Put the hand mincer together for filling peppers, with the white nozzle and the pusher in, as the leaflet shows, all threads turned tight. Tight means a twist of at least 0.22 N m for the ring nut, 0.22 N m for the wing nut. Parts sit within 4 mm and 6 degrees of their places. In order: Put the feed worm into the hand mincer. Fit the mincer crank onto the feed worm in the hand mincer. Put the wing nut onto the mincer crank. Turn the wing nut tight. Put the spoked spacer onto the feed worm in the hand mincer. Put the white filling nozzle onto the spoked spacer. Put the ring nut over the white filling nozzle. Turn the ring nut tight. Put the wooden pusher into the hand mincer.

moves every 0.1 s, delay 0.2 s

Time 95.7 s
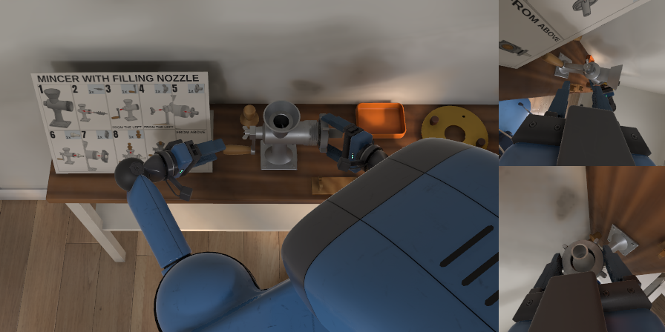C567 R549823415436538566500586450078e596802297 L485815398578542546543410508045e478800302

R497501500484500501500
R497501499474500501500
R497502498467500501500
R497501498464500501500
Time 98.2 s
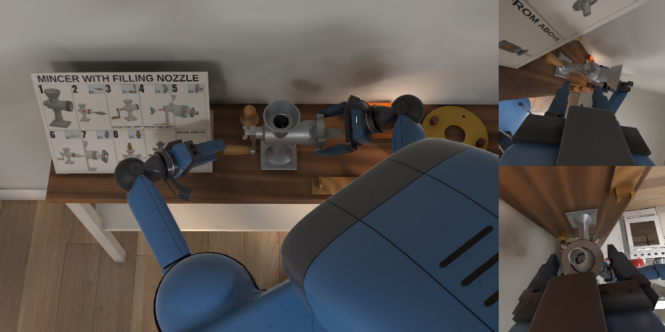C567 R547824413415553504500508400094e595799331 L485815398578542546543410508045e478800302

R499504499500499518500
R499514498500500508500
R499523492
R499529483
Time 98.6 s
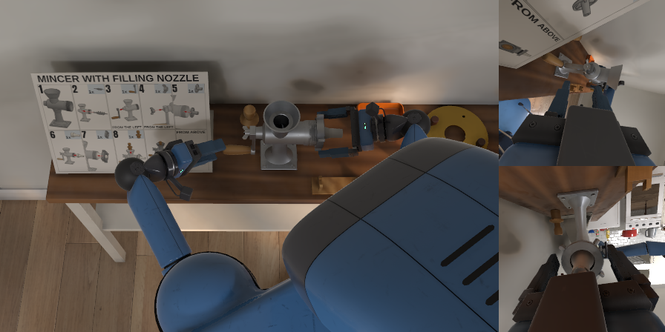C567 R547826413404527503500509400094e597799332 L485815398578542546543410508045e478800302

R500527473
R500517463
R500502458
R499487460
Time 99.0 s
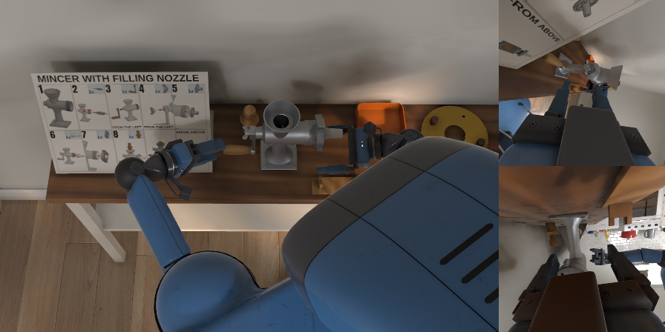C567 R547837402404527503499509400094e596801323 L485816399578542546543410508045e478800302

R499475469500499500500
R499467482
R499463492
R499461498
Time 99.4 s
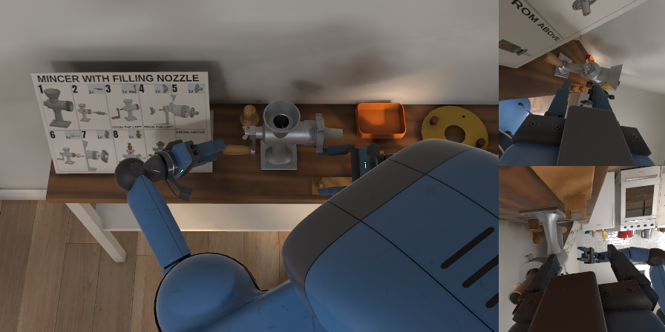C567 R547828389404528503500509400094e595803308 L485815398578542546543410508045e478800302

R499463508
R500468520
R500477532
R500489540
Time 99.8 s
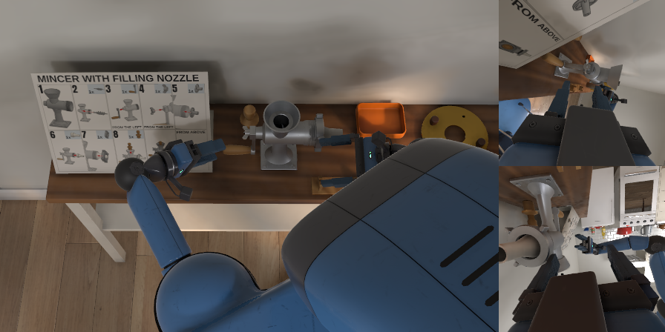C567 R547811394404528502500508400093e595803312 L485815398578542546543410508045e478800302

R500504541
R500519535
R500529525
R500534513
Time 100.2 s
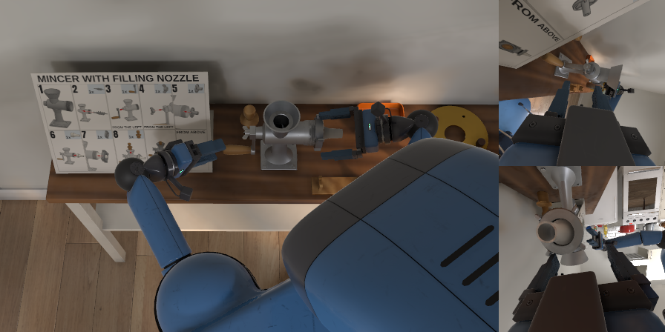C567 R546813409404527501501508400093e596800328 L485816398578542546543410508045e478800302

R500538503
R500539496
R500535486
R500528473
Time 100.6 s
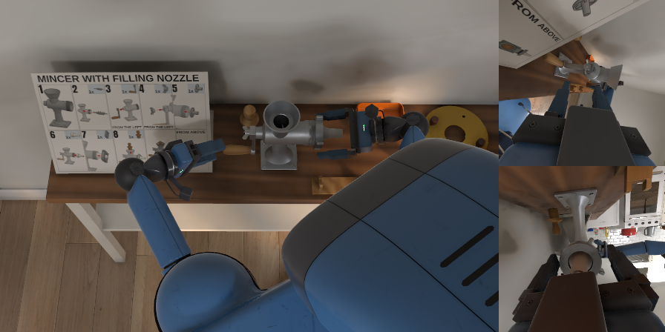C567 R546831411404527502500509400094e597799332 L485815398578542546543410508045e478800302

R499516463
R499502458
R500488461
R500474470
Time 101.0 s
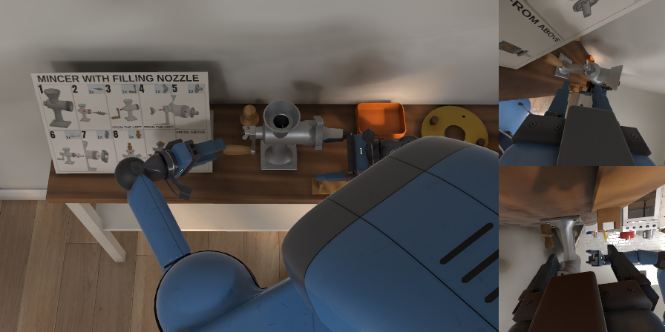C567 R546837397404527502500508400094e596802318 L485816398578542546543410508045e478800302

R499466481
R499463490
R499462500
R499462509
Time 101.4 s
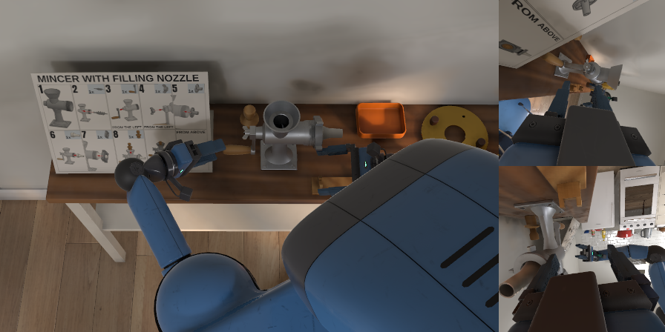C567 R546823388404528503500508400094e595803307 L485815398578542546543410508045e478800302

R499468520
R500477532
R500490539
R500504541
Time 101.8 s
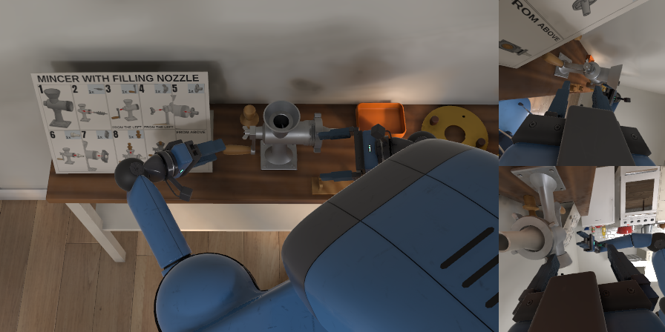C567 R546810396404528502500508400093e595802316 L485815398578542546543410508045e478800302

R500518535
R500529524
R500536513
R500538505
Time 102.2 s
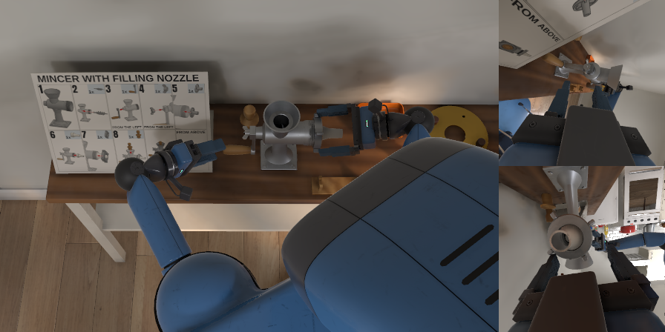C567 R546817411404527502501508400094e596800330 L485816398578542546543410508045e478800302

R500537496
R500536485
R500529473
R499517462
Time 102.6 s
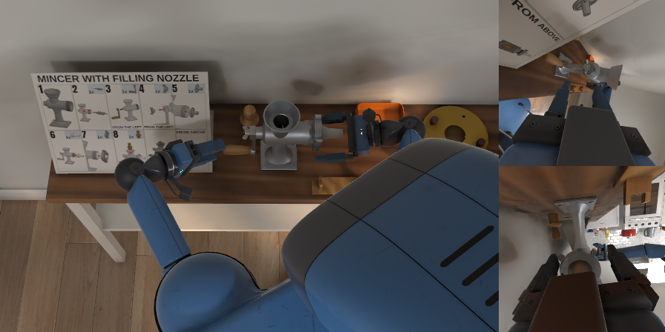C567 R545833410404527502500509400094e596800330 L485816398578542546543410508045e478800302

R499501459
R500487461
R500475470
R499466482
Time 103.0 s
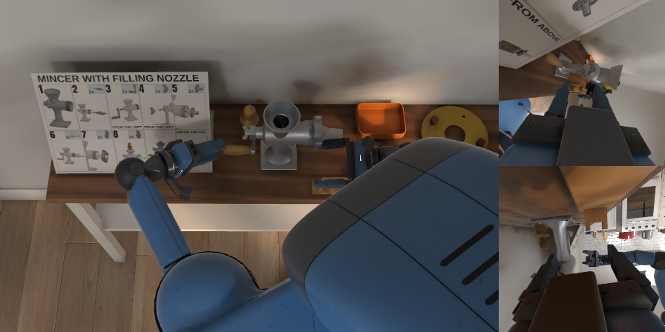C567 R545835393404528502500509400094e595803313 L485815398578542546543410508045e478800302

R499462492
R499461498
R499463508
R500468521
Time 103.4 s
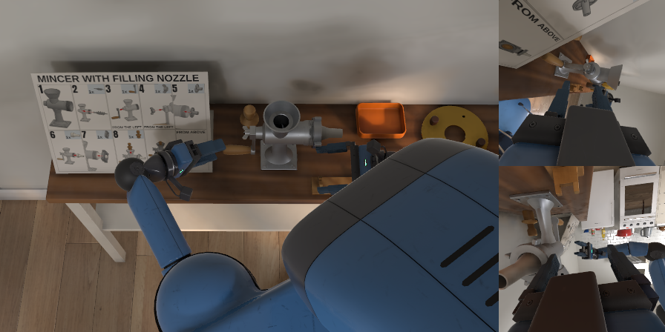C567 R545819388404528502500508400094e595803307 L485815398578542546543410508045e478800302

R500477533
R500490540
R500502538
R500510530
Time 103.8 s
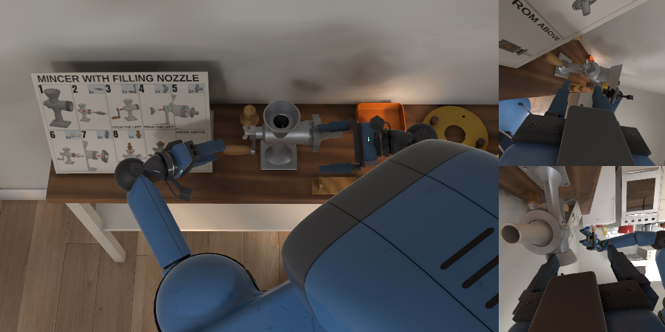C567 R545809401404527502501508400093e596802320 L485815398578542546543410508045e478800302

R500513519
R500513511
R500512507
R500512506
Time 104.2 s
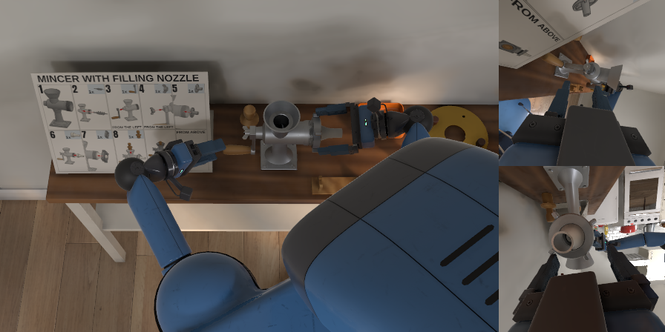C567 R545814410404527502501509400093e596800329 L485815398578542546543410508045e478800302

R500510504
hold
hold
R500505501
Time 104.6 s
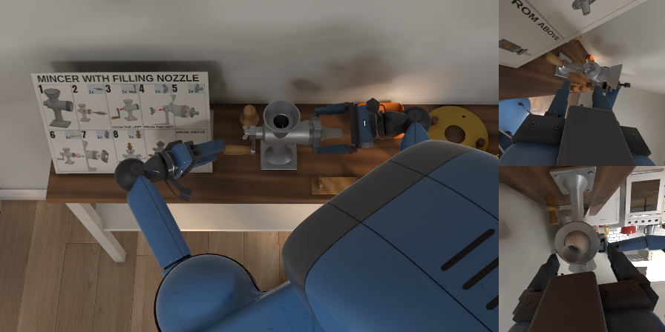C567 R545816411403526502501510401093e596799331 L485815398578542546543410508045e478800302

hold
R500504501 L502500505501501502510
R501503501 L506501512503503507500
R504500502499500499500 L514501522505506514500
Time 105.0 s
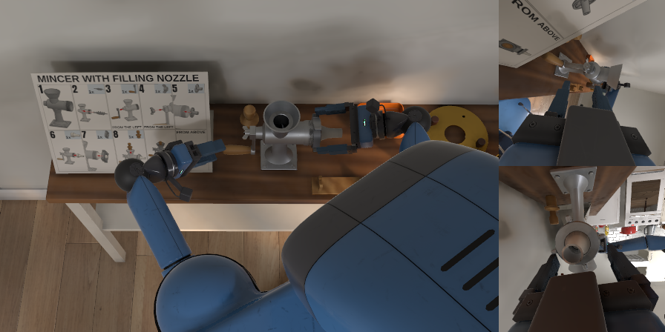C567 R545816411404526502501511401093e596799331 L485815398578542546544410507045e478800303

R510496502500500500500 L522501533509509523500
R520495502501500498500 L526501542511512529500
R532497500503500494500 L528502544511515532500
R541502498506501488500 L526504542511519534500
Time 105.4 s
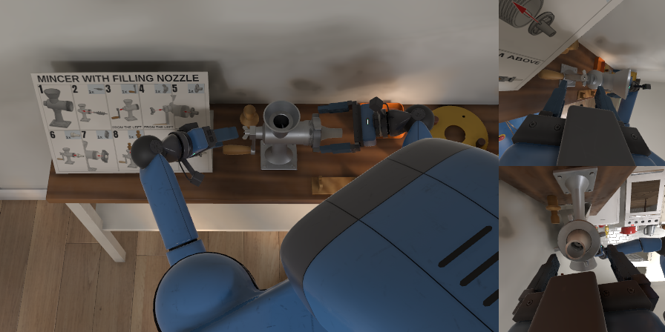C567 R549815412404527502501511401094e597799331 L493816412568560542569429490055e479797313

R548508497509502482500 L522509538510524536500
R543509496509502481500 L515514534508527536500
R531507497506501485500 L508517529505529534500
R517504498503500491500 L503516522502526527500
